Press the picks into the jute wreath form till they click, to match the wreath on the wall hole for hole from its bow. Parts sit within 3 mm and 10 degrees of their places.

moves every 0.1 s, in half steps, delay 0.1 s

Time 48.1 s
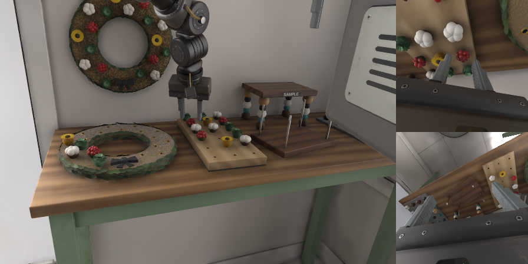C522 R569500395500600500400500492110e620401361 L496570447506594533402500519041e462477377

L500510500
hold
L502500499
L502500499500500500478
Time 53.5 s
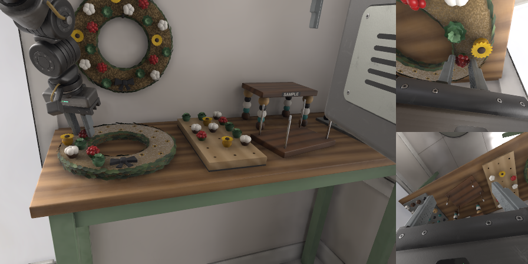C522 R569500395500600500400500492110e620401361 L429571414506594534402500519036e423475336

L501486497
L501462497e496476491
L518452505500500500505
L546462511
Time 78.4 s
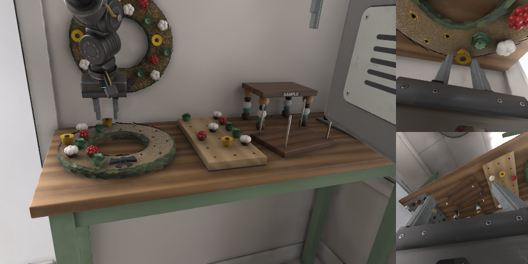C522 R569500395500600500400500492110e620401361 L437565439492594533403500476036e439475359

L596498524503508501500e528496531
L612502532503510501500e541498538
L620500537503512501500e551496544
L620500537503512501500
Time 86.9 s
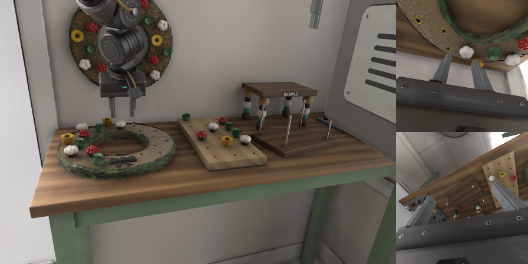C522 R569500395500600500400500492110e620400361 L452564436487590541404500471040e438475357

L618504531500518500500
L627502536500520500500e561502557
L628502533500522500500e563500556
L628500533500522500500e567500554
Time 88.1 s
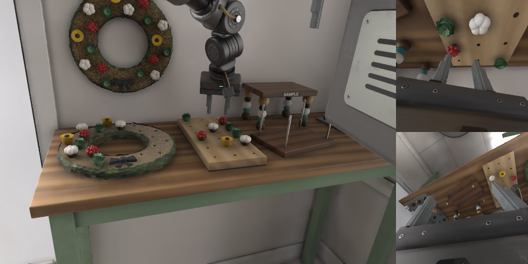C522 R570500395500600500400500492110e620401360 L519565454503591542400500509040e478478383

hold
hold
L499500498
hold
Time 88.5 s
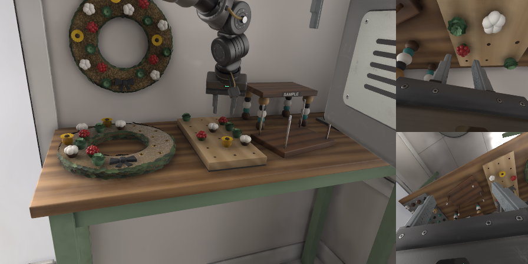C522 R569500395500600500400500492110e620401360 L521565455504591542400500509040e479478384

L500510500
L500526500501502502500
L500534500
L500530500
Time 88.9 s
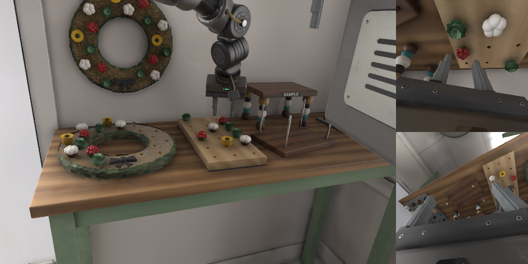C522 R569500395500600500400500492110e620401360 L521569454504591542401500510040e480481384

L498516501
L500506500
hold
L502500499500500500478
hold
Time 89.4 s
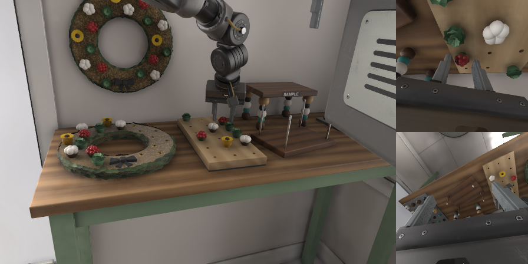C522 R569500395500600500400500492110e620401360 L521571455504591542401499510040e480482384

hold
hold
L500494500
L500470500e498476501
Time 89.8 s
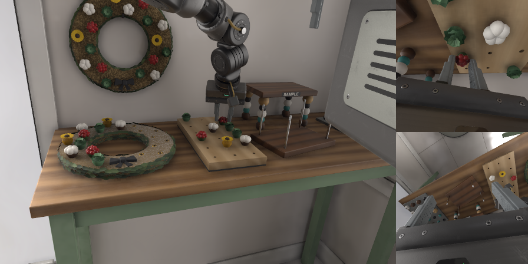C522 R569500395500600500400500492110e620401360 L521571455504591542401499510027e480482384

L495446498e485460496
L469450495e463462489
L437474486e441480480
L407492483e423486471
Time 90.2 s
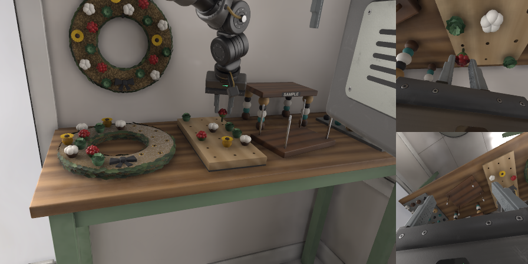C522 R570500395500600500400500492110e620401361 L518563454504591542401499510027e475476382

L394492483e415488464
L388492481499500498500e414488460
L389492479e420490455
L389492479e423492453
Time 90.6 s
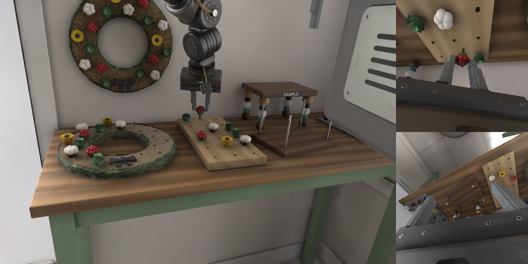C522 R569500395500600500400500492110e620401361 L498562451504591542401500510027e459474375

L389492479e430494452
L387492479e433494450
L387492479e438492450
L390492480e446492453
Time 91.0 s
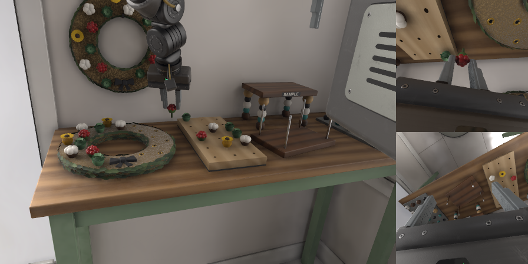C522 R569500395500600500400500492110e620400361 L476560446505591542401500510027e446473365

L395490480e451492455
L412492483e462496463
L437494489e473496473
L466498494
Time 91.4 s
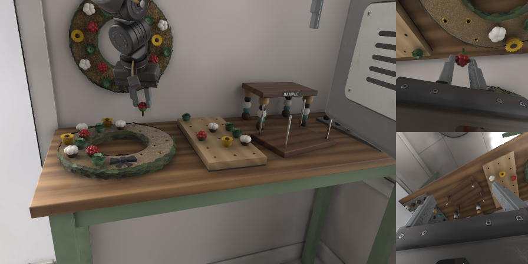C522 R569500395500600500400500492110e620400361 L457558443505591542401500510027e438472358

hold
hold
hold
hold
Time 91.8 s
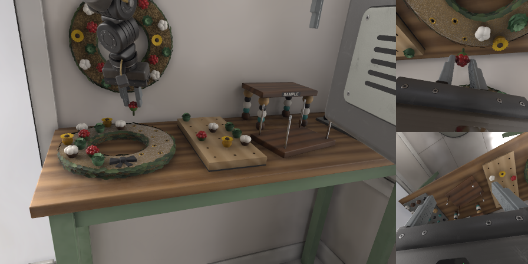C522 R569500395500600500400500492110e620401361 L455558443504591542401500510027e438472358

L500526500
L500550500
L500558500
L501546502
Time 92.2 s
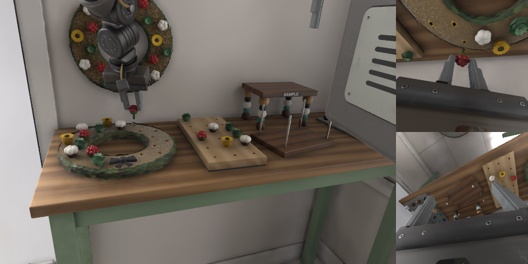C522 R569500395500600500400500492110e620401361 L454566443505591542401500510027e439476359

L501536502
L499534498
L500522500
hold
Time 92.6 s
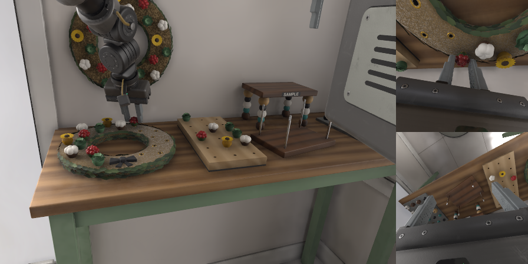C522 R569500395500600500400500492110e620401361 L454571443505591542401500510027e440480359

L500502500
L500492500
L500490500
hold
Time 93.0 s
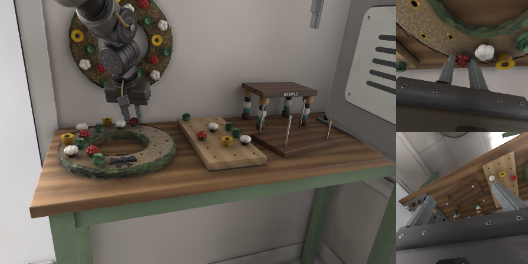C522 R569500395500600500400500492110e620401361 L454571443504591542401500510027e440479359

L502490499
hold
hold
hold
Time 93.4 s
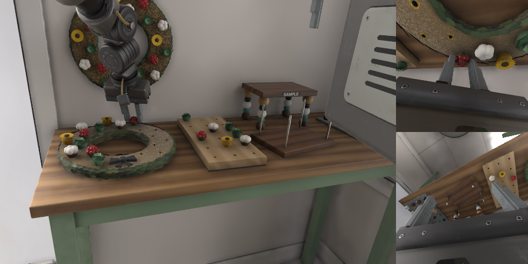C522 R569500395500600500400500492110e620401361 L454570443504591542401500510027e440479359

L500500500
L502502499502500499510
L502502499503500501509
hold
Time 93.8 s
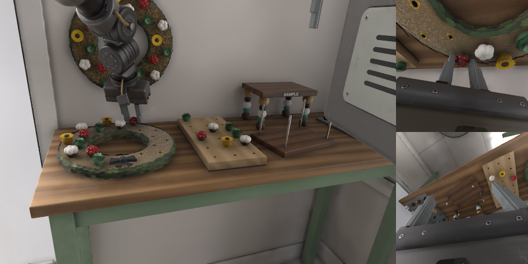C522 R569500395500600500400500492110e620401361 L454570443505591542401500510036e440479359

L499500498500500500500
L500498500
L500476500e498480501
L506454499500500500504
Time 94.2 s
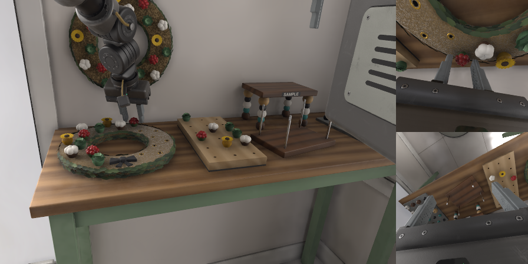C522 R569500395500600500400500492110e620401361 L454570443504591542401500510036e439478359

L530452498498500501500
L562468499498502501500
L594486501496504500500
Re500500500 L611496499496504500500e539490539
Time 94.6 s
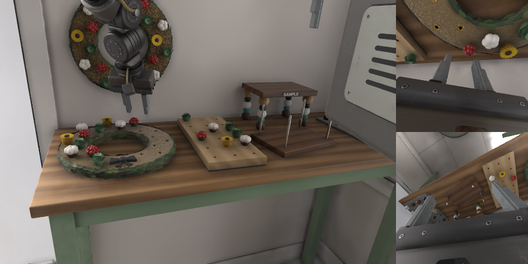C522 R569500395500600500400500492110e620401361 L464562443505591541401500511040e441474361

L620502499496504500500
L620504499496504502500
L622504498496504500500
L622506498496506500500e569498551
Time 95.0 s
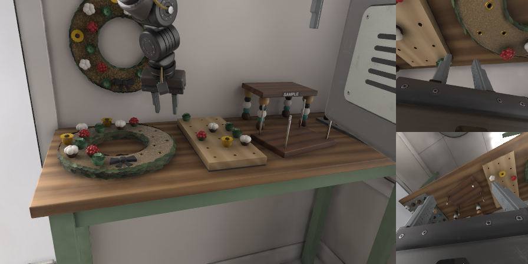C522 R569500395500600500400500492110e620401361 L484563443505592539401500513040e451474369

L619508497496504500500e570500548
L620506499496504502500e577502547
L617506498496504502500e581508543
L615506499496506500500e583504542
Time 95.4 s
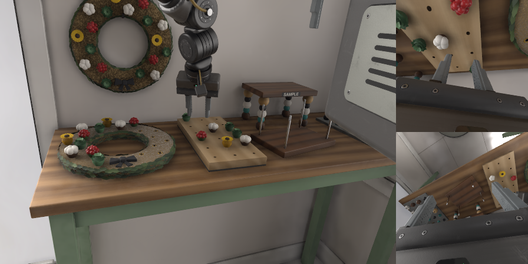C522 R569500395500600500400500492110e620401361 L510564442506593536401500516040e466474378

L597506497496504500500e570508530
L569502500e553504521
L536500500e528500511
Le511502504
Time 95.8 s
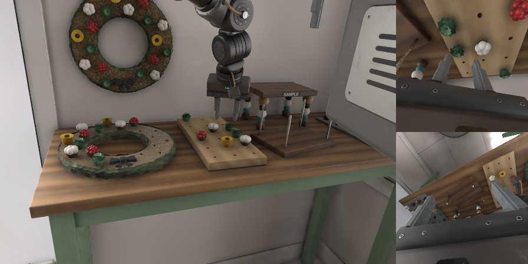C522 R569500395500600500400500492110e620401361 L524565442506594534402500518040e477475383

hold
hold
hold
L502516499
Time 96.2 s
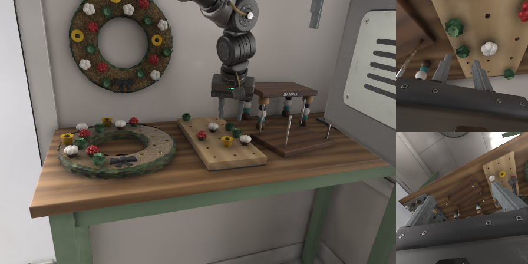C522 R569500395500600500400500492110e620401360 L525565442506594534402500518040e477475383

L502532499498502501500
L499536498
L498524501
hold
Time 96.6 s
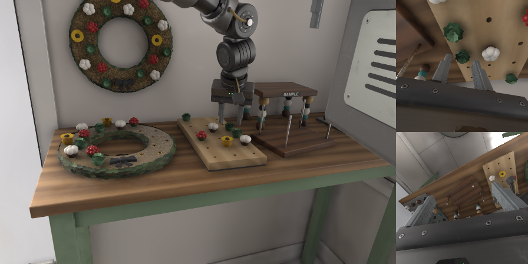C522 R569500395500600500400500492110e620401360 L525570442506594533402500519040e478479383

hold
L501500497
L502500499500500500478
hold
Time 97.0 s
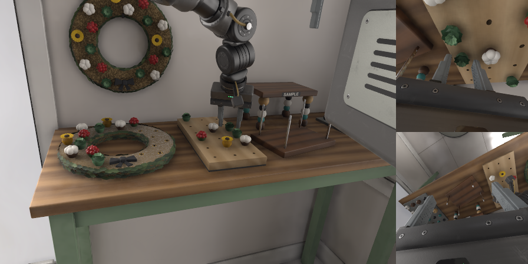C522 R569500395500600500400500492110e620401360 L525571442506594533402500519040e478479383

L500500500
hold
hold
hold
hold
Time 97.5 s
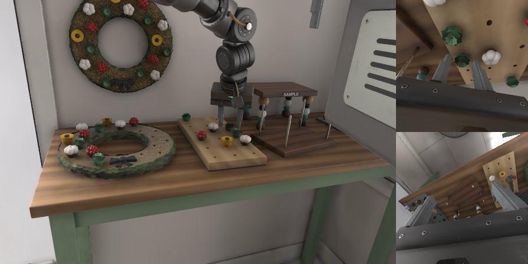C522 R569500395500600500400500492110e620401360 L525571442506594533402500519029e478479383

hold
hold
hold
L500484500
L500456500
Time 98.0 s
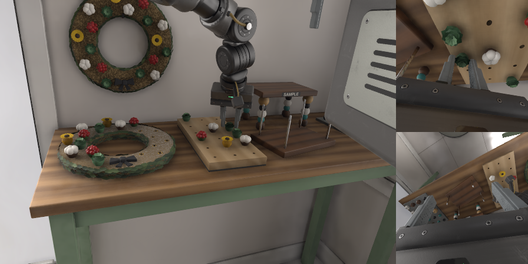C522 R569500395500600500400500492110e620401360 L525569442506594533402500519028e478479383

L488436499
L466436494e464450486
L436450491
L410462489
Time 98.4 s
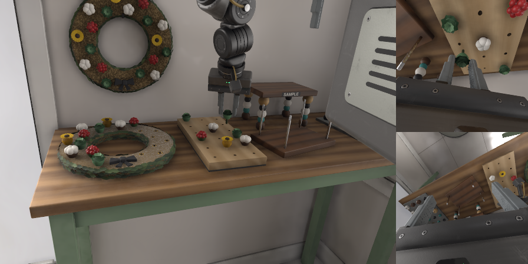C522 R569500395500600500400500492110e620400361 L519559441506594534402499519028e471471381

L395476487
L390484485
L387492484e420492450
L387498484e426492449
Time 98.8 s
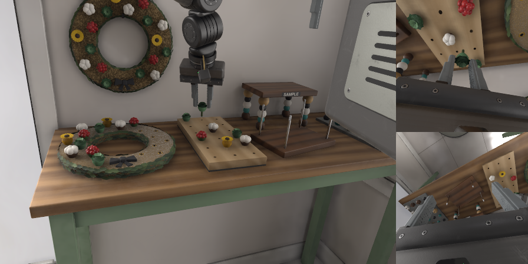C522 R569500395500600500400500492110e620400361 L498555439506594533402500519028e456468372

L390502485e433498450
L388506486e437500449
L388508486e442506450
L388512486e447506450
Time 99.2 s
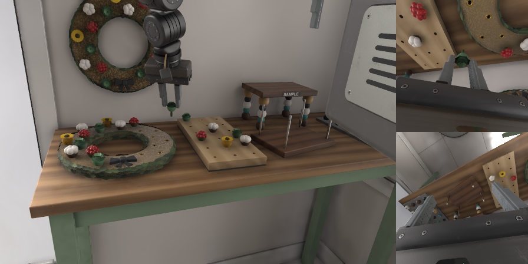C522 R569500395500600500400500492110e620401361 L474556435506594533402500519028e444468363

L402512486e457510459
L422512487e468504467
L454508493
L479504497
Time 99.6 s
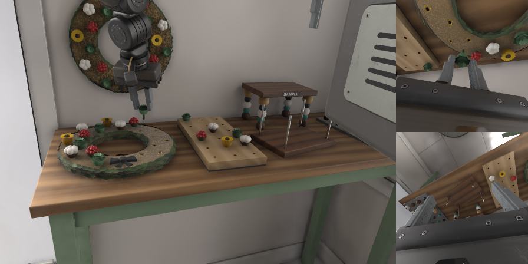C522 R569500395500600500400500492110e620401361 L461559433506594533402500519028e437470357

hold
hold
hold
L502526499
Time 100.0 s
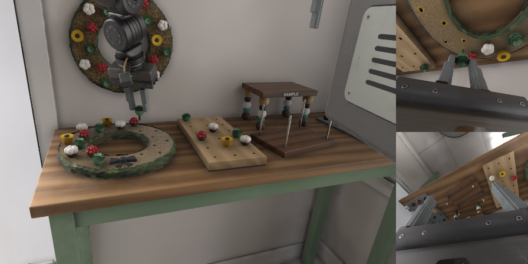C522 R569500395500600500400500492110e620401361 L460559433506594533402500519028e437470356

L500550500
L500558500
L501546502
L500536500
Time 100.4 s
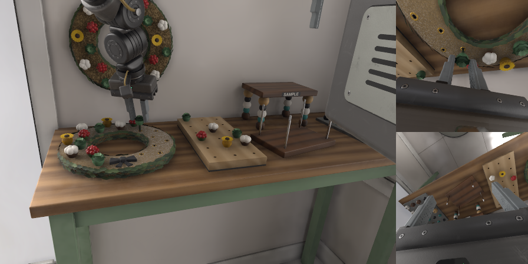C522 R569500395500600500400500492110e620401361 L460568434506594533402500519028e438475358

L501534497
L502522499
L500512500
L500502500
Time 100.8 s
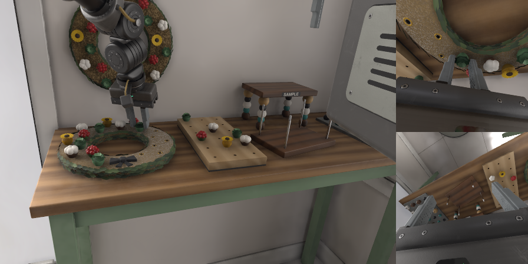C522 R569500394500600500400500492110e620401361 L460571433506594534402500519028e438478358

L500492500
L500490500
hold
L502490499502500499500
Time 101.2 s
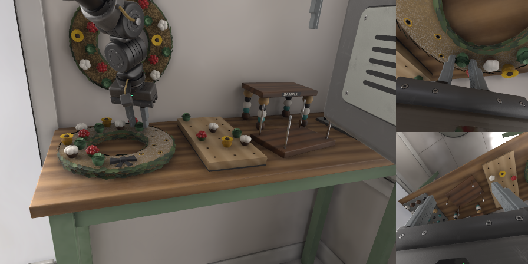C522 R569500395500600500400500492110e620401361 L460570433506594533402500519028e438477358

hold
hold
hold
L502500499
